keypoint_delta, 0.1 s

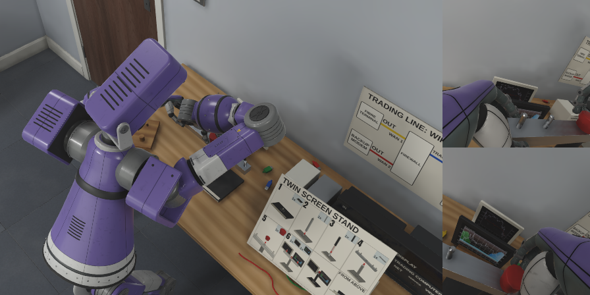R 16 1302 1129, 0 100 -1, 83 0 56, 43, tips 15 18 124, 24 76 125, 6 76 125, -10 40 65. L -87 1336 1237, 58 58 -58, -71 0 -71, 28, tips 15 -25 124, 21 -68 125, 3 -68 125, -12 -63 121. Base. Camera 2320, 2 77 64, 100 -3 0

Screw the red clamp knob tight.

R501501498521500478478500527t500500500i500500500m500499500r500500500 L500501500510500510489500489t500491498i499505499m501505498r500500500 B500500500
